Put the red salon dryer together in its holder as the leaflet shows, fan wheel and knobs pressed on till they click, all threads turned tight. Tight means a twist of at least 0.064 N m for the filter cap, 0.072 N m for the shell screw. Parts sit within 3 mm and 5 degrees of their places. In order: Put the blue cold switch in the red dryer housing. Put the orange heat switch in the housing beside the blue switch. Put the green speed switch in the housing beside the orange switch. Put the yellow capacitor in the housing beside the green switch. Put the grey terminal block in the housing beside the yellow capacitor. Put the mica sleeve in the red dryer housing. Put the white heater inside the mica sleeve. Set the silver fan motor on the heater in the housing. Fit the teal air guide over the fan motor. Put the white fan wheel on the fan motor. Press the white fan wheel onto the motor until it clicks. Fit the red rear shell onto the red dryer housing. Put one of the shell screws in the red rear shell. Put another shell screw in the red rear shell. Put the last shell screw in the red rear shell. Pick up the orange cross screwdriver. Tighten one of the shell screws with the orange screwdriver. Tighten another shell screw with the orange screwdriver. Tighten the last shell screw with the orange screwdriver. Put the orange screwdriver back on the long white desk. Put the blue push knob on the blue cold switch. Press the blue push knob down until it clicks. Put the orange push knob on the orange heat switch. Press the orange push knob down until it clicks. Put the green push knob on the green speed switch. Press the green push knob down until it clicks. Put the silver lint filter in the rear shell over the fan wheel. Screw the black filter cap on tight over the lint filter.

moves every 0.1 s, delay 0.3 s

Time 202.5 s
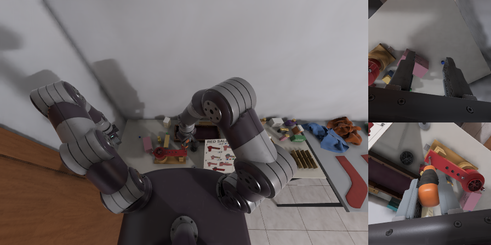C556 R503667328500600500407500462028e524550297 L395680339500600500433501574046e416563311 E500556

R501502498500555500500
R501502498500555500500
R501502498500556500500
R501502498500556501500
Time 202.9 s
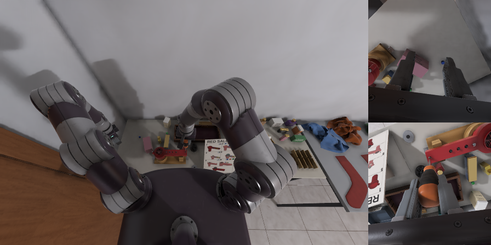C556 R502667327500600500406500533028e524550298 L395680339500600500433501574046e416563311 E500556

R501502498500555501500
R500502499499555501500
R500502499499556500500
R501502499500555501500
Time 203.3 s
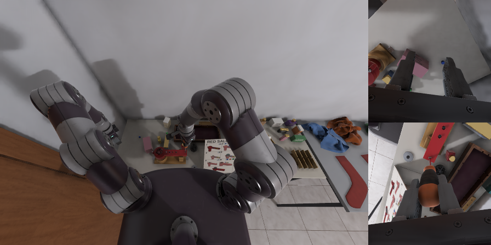C556 R502667327500600501461499592028e524550297 L395680339500600500433501574046e416563311 E500556

R501502499500553501500
R501502499500544501500
R501502499500531501500
R501502499500517501500
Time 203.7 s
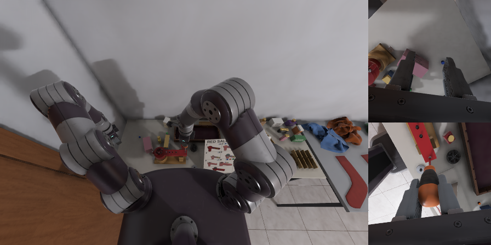C556 R502667328500600500541500591028e523550298 L395680339500600500433501574046e416563311 E500556

hold
hold
R501498498
R501495499500497501500
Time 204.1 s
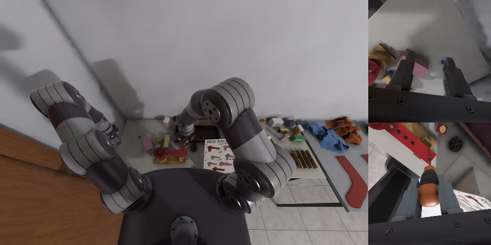C556 R502667328500600500566500575028e523551298 L395680339501600500433501574046e416563311 E500556

R500495499500476500500
R501498497500454500500
R501499497500445500500
R501499498500444500500
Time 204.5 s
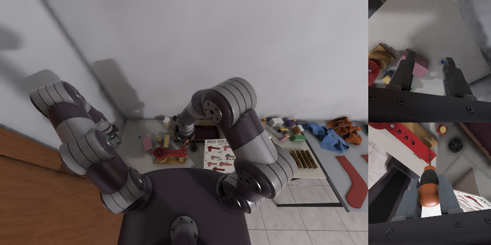C556 R502666328500600500553500585028e524550297 L395680339500600500433501574046e416563311 E500556

R502499498500444500500
R503499498500444500500
R503499498500443499500
R502499498500443499500
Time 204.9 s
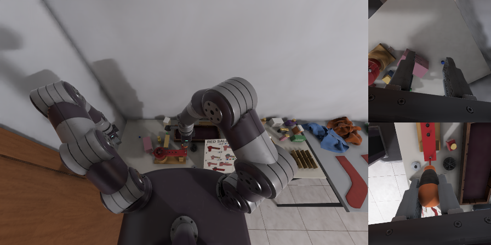C556 R502666327499600500461500592028e524550297 L395680339500600500433501574046e416563311 E500556

R502499499500443500500
R502499499500444500500
R503499499500443499500
R503499500500443499500
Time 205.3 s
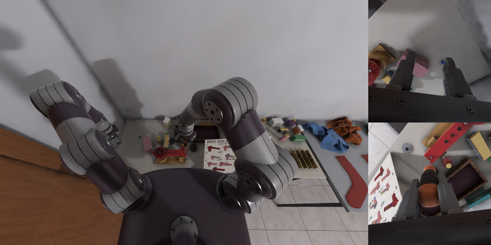C556 R502666327500600500408500540028e524549296 L395680339500600500433501574046e416563311 E500556

R502500500500443500500
R501500500500443500500
R502499500500444499500
R501499500500444499500
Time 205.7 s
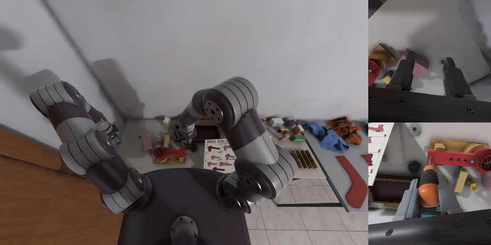C556 R503666327500600500411500455028e524549297 L395680339500600500433501574046e416563311 E500556

R501499500500443500500
R501499501500443500500
R501499501500443500500
R500499500500442500500
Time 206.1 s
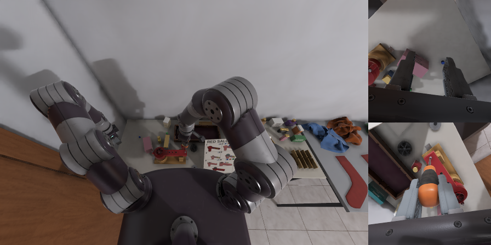C556 R503666328501600500477500403028e524550297 L395680339500600500433501574046e416563311 E500556

R499499500500443500500
R499499499500447500500
R500502499500468500500
R501505499501492500500
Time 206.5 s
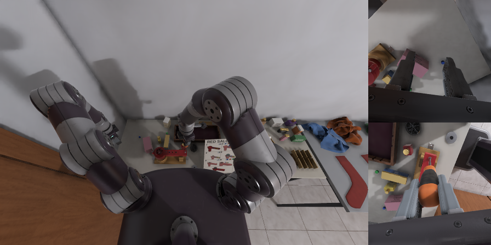C556 R503666328500600500560500420028e524550297 L395680339500600500433501574046e416563311 E500556

R502504499501521501500
R503502499500544501500
R503502499500553500500
R502502498500556500500
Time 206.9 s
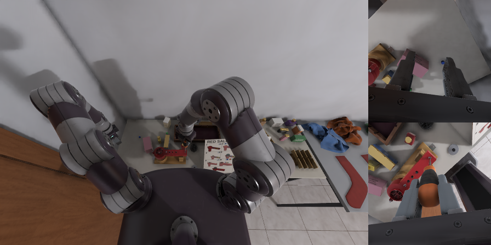C556 R503667328500600501564500423028e523550298 L395680339500600500433501574046e416563311 E500556

R502502498500556500500
R502502497500555500500
R502502497500555500500
R502502497500556500500
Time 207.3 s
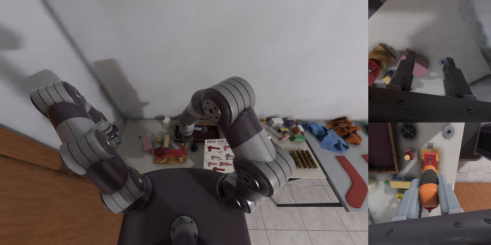C556 R503667328500600500497500400028e524550298 L395680339501600500433501574046e416563311 E500556

R502502497500556500500
R502502497500555500500
R502502497499555500500
R501502497499555500500
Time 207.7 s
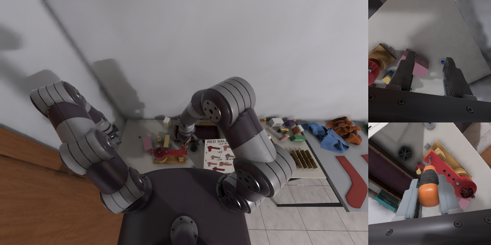C556 R503667328500600501424500435028e524550298 L395680339500600500433501574046e416563311 E500556

R501502497499555500500
R501502497499555500500
R501502497499556501500
R501502498499556501500
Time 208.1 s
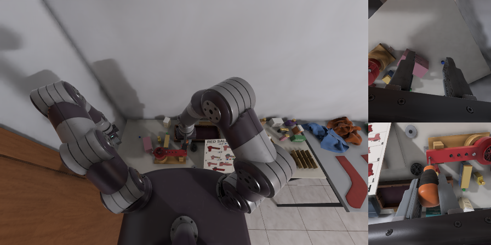C556 R502667327500600500401500512028e523550297 L395680339500600500433501574046e416563311 E500556

R501502498499556501500
R500502498499556500500
R500502498499555500500
R501502499500555501500
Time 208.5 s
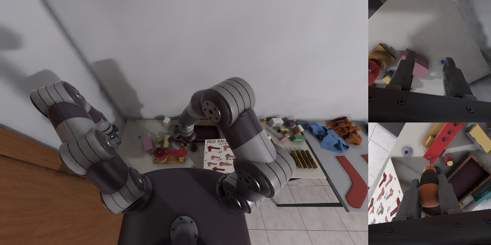C556 R502667327500600500443500582028e523550298 L395680339500600500433501574046e416563311 E500556

R501502499500555501500
R501502499500554501500
R501502499500544501500
R501502499499532501500
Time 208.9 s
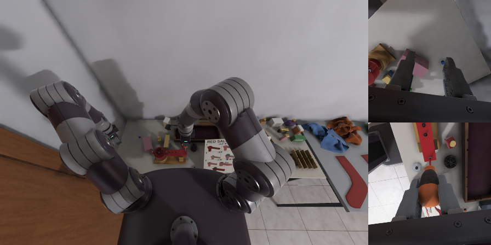C556 R502667328500600501523499597028e523550298 L395680339500600500433501574046e416563311 E500556

R501502499499517501500
R501502498500506501500
hold
hold
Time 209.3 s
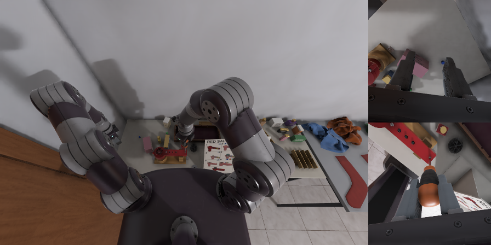C556 R502667328500600500565500576028e523551298 L395680339501600500433501574046e416563311 E500556

R501499499
R501496499499497501500
R501495498499477500500
R501497497500455500500
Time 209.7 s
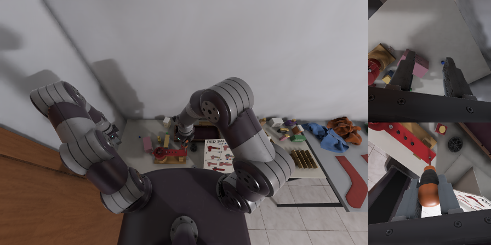C556 R502667328500600500565500576028e523550298 L395680339501600500433501574046e416563311 E500556

R502499497500445500500
R502499498500443500500
R502499498500443500500
R502499498500443500500
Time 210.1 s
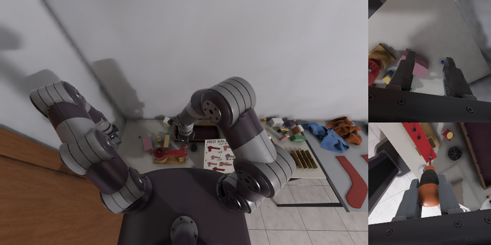C556 R502666327500600500515500599028e523550297 L395680339500600500433501574046e416563311 E500556

R502499498499443500500
R502499498499443500500
R503499499500443500500
R503499499500444500500
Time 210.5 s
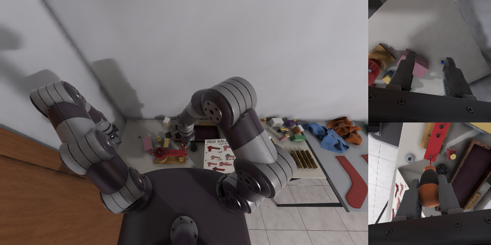C556 R502666327500600499426501567028e524550297 L395680339500600500433501574046e416563311 E500556

R502499499500443500500
R502499500500443500500
R502499500500444500500
R502500500500443500500
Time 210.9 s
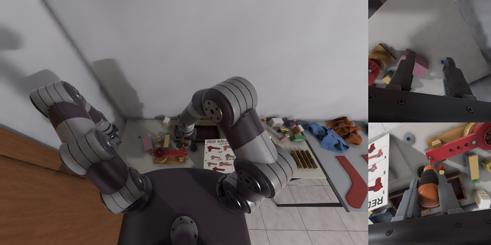C556 R503666327500600499400500497028e524550297 L395680339500600500433501574046e416563311 E500556

R502500500500442500500
R501499500501443500500
R501499501501444500500
R501499500500444499500
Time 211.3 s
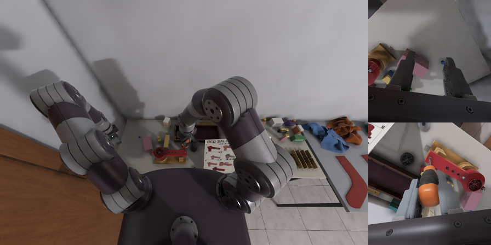C556 R503666327500600499438500421028e524550297 L395680339500600500433501574046e416563311 E500556

R500499500500444499500
R500499500500443500500
R500499500500443500500
R500500499500447500500
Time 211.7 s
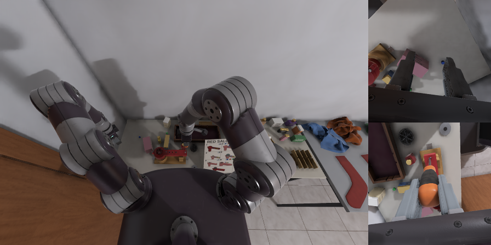C556 R503666328501600500520500402028e524550297 L395680339500600500433501574046e416563311 E500556

R501503499500468500500
R501505499500493501500
R502503499500521500500
R502502498500544500500
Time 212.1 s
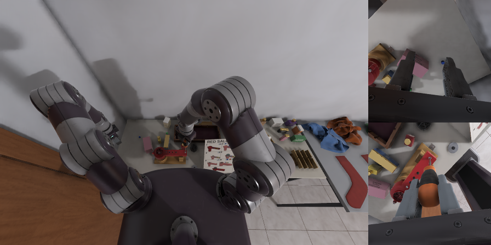C556 R502667328500600500580500439028e523550298 L395680339500600500433501574046e416563311 E500556

R503502498500554500500
R503502498500555500500
R502502498500555500500
R502502498500556500500
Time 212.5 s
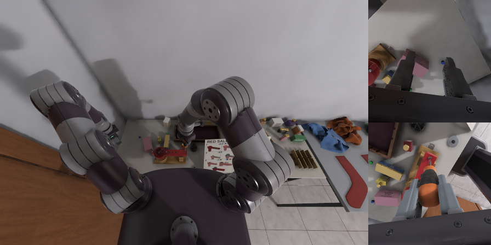C556 R503667328500600500538500407028e523550299 L395680339501600500433501574046e416563311 E500556

R502502497500556500500
R502502497500555500500
R502502497500555500500
R501502498500556500500
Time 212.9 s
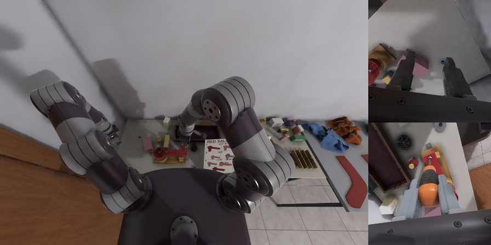C556 R503667328500600500457500410028e524550298 L395680339501600500433501574046e416563311 E500556

R501502498500556500500
R501502498500555500500
R501502498500555500500
R501502498499555500500
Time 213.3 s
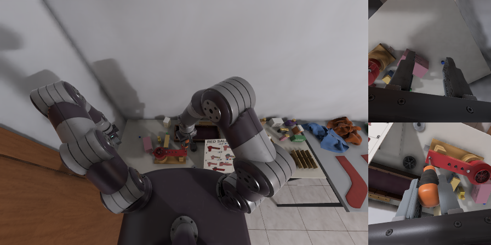C556 R503667327500600500402500482028e524550298 L395680339500600500433501574046e416563311 E500556

R501502498499556500500
R501502498500555500500
R500502498500555500500
R501502498500556500500
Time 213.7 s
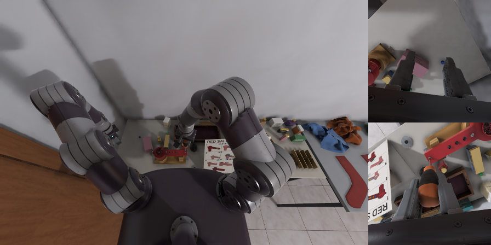C556 R502667327500600500415500552028e523550298 L395680339500600500433501574046e416563311 E500556

R501503499499556501500
R501503499499556501500
R501503499500556501500
R501503499500554500500
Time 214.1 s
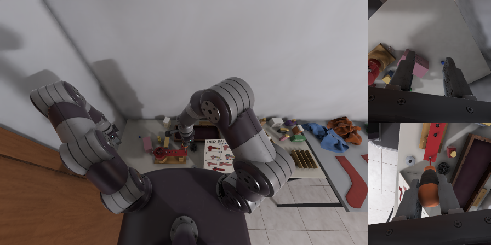C556 R502667328500600500481500598028e523550298 L395680339500600500433501574046e416563311 E500556

R501503499500544500500
R501503499500531501500
R502503499499517501500
R502503499499507501500
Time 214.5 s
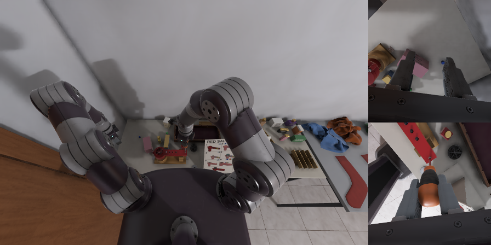C556 R502667328500600501554499584028e523551298 L395680339501600500433501574046e416563311 E500556

hold
R501503498500501500500
hold
hold
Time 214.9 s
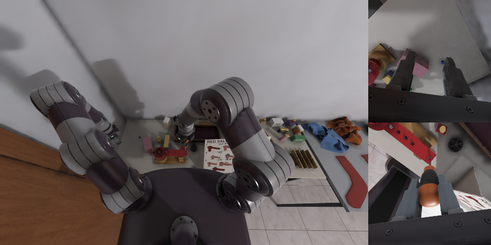C556 R502667328500600500566500575028e523551298 L395680339500600500433501574046e415563311 E500556

R501499499
R501496499500497500500
R501496498500478500500
R501497497500458500500
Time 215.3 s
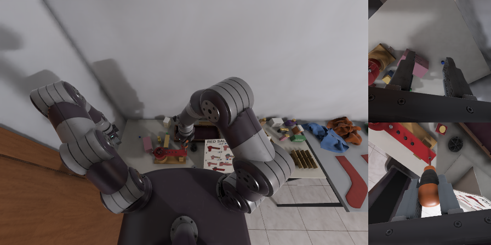C556 R502667328500600500566500575028e523550298 L395680339500600500433501574046e416563311 E500556

R501498497499450500500
R502499498499447500500
R502499499500447500500
R502499498500448500500
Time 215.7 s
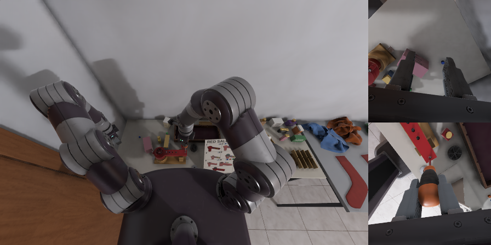C556 R502666327500600500519500598028e523550297 L395680339500600500433501574046e416563311 E500556

R502499498500448500500
R502499498500447500500
R502499498500447500500
R502500499500448500500
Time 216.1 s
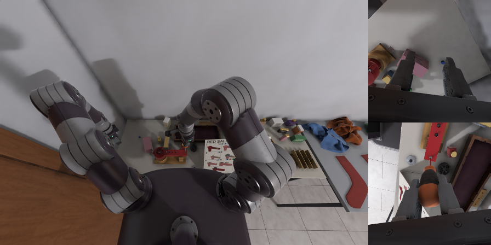C556 R502666327500600500442500582028e524550297 L395680339500600500433501574046e416563311 E500556

R503500500500447500500
R503499500500447500500
R502499499500448499500
R501499499500448499500
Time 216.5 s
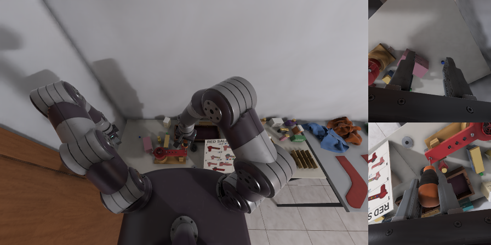C556 R503666327500600500401500514028e524550297 L395680339500600500433501574046e416563311 E500556

R501499500500448500500
R502500501500451500500
R502503500500469500500
R501505499500494500500
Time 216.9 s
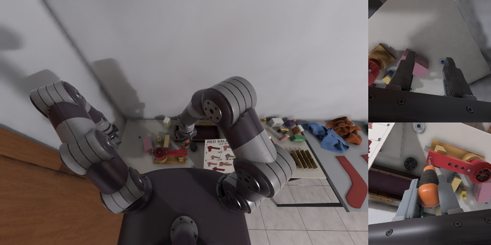C556 R503666327500600500421500439028e524550297 L395680339500600500433501574046e416563311 E500556

R502504498500523499500
R501502497500546500500
R501503497500556500500
R501503498500559500500
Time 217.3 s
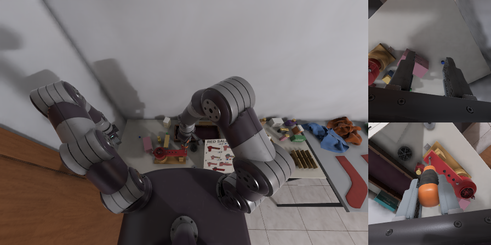C556 R503667328500600500422500437028e524550298 L395680339501600500433501574046e416563311 E500556

R501503498500558500500
R501503498500556500500
R501503498500546500500
R501503498500534500500
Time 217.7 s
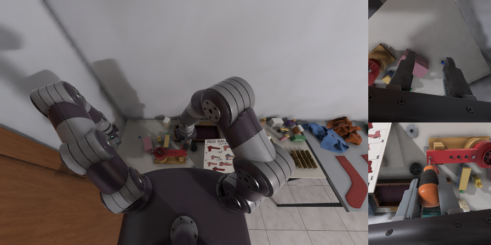C556 R503667327500600500400500508028e523550298 L395680339500600500433501574046e416563312 E500556

R501503498500520500500
hold
hold
R502502499499500500500
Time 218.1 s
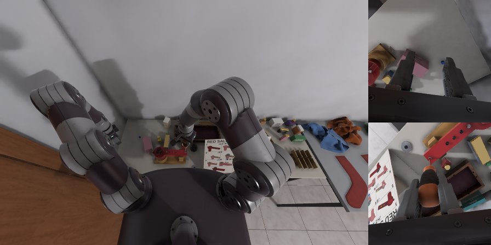C556 R502667327500600500417500555028e523550298 L395680339500600500433501574046e416563311 E500556

R502502499499499500500
R502501498500497500500
R502501498500497500500
R502501498500498500500
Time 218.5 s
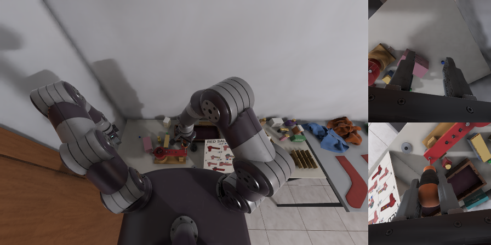C556 R502667327500600500416500555028e523550298 L395680339500600500433501574046e416563311 E500556

hold
R501498498
R501495498
R501492499
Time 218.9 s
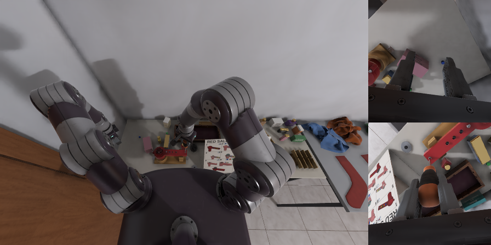C556 R502667327500600500414500552028e523550298 L395680339500600500433501574046e416563311 E500556

R501492499500499500500
R500495499500495500500
R497498499500488500500
R492500500500477500500
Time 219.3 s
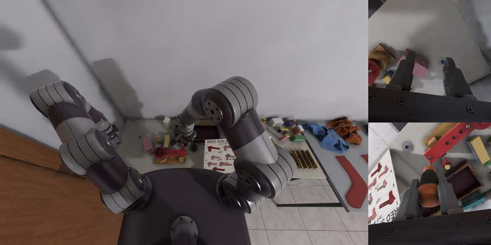C556 R502665327500600500414500551028e524549296 L395680339500600500433501574046e416563311 E500556

R488500500500466500500 L501499499
R485499499500456500500
R483498500500451500500
R482498500500449500500
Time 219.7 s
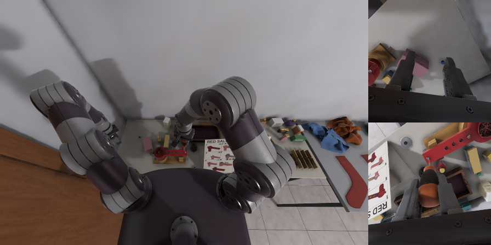C556 R499665327500600500402500519028e522549296 L395680339500600500433501574046e416563311 E500556

R482498500500447500500
R482499500500447500500
R482499500500447500500
R482498500500447500500
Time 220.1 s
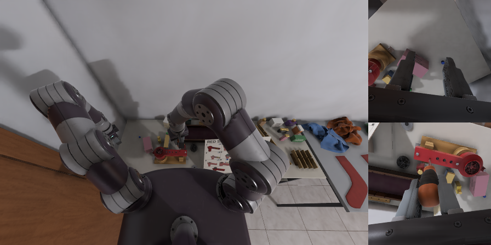C556 R490664327501600500417501444028e518551297 L395680339500600500433501574046e416563311 E500556

R482498500500448500500
R482499500500448500500
R482499500500448501500
R483498500500450501500
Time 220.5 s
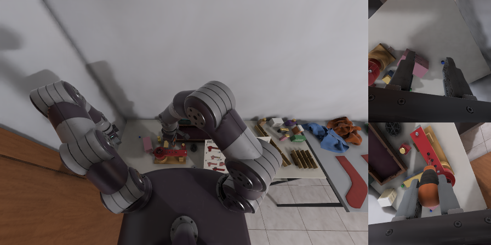C556 R482664328501600500483500401028e513553297 L395680339500600500433501574046e416563311 E500556

R484498500500453500500
R487498500500460500500
R490499500500469500500
R493499499500479500500
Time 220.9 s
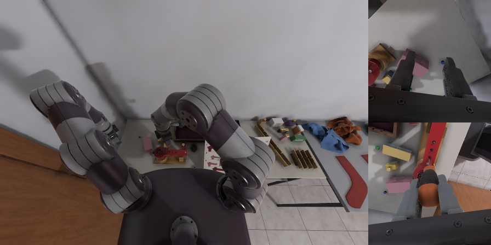C556 R474664328501600500557500418028e509555297 L395680339500600500433501574046e416563311 E500556

R497499499500487501500
hold
R501499499
R501499499500500500500
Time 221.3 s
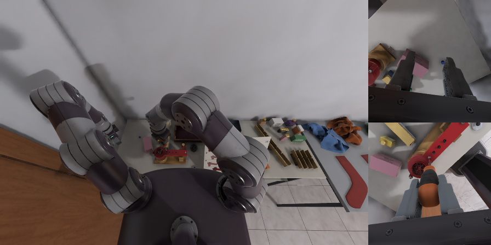C556 R470664329500600500582500442028e507556297 L395680339500600500433501574046e416563311 E500556

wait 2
R502499498501500500500
hold
R502500498
R502502499
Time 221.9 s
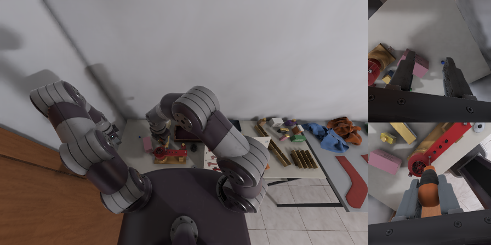C556 R470664329500600500582500443028e507556297 L395680339501600500433501574046e416563311 E500556

R501503499
R501503499
R501503499
R501503499500502500500
